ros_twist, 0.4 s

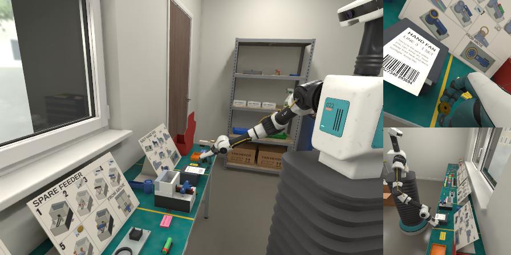R 275 -678 792, -1 0 -100, 85 -52 -1, 16, tips 15 32 124, 24 63 125, 6 63 125, -10 43 56, -22 42 51. Base. Camera 619 530 1424, -19 -94 -27, -98 19 4

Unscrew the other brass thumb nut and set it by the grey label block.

twist: {linear: {x: 0.012, y: -0.005, z: -0.048}, angular: {x: 0.00, y: 0.00, z: -0.16}}
gripper: {position: 0.002}
thumb: {thumb_x: -0.002, thumb_y: -0.006, thumb_z: 0.004}
index: {index_x: 0.000, index_y: 0.000, index_z: 0.000}
middle: {middle_x: -0.002, middle_y: 0.003, middle_z: 0.002}
ring: {ring_x: 0.000, ring_y: 0.000, ring_z: 0.000}
little: {little_x: 0.000, little_y: 0.000, little_z: 0.000}
cmd_vel: {linear: {x: 0.000, y: 0.000}, angular: {z: 0.000}}
